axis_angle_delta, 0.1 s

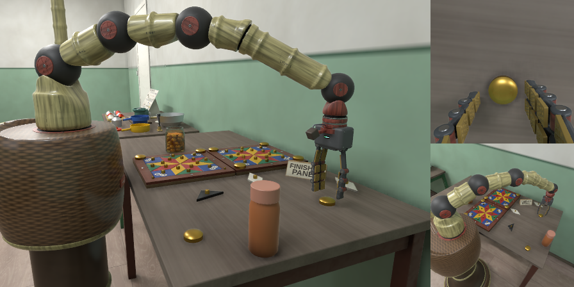R 829 -198 48, 0 0 -100, -45 89 0, 61. Base. Camera 456 -997 371, 6 97 -23, 100 -6 0

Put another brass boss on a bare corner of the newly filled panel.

position: -0.1 0.1 -1.0
base: 0.0 0.0 0.0
